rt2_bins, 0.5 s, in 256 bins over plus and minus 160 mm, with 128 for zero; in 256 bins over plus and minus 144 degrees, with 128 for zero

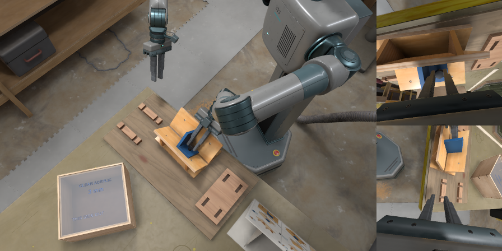R 601 -156 186, 25 43 -87, 84 35 41, 29. L 563 179 98, 65 26 -72, -39 92 -1, 26. Base. Camera 773 588 1254, -18 -39 -90, -93 38 2

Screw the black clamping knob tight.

0 128 128 128 128 128 128 196 128 128 127 157 152 96 255 128 128 128
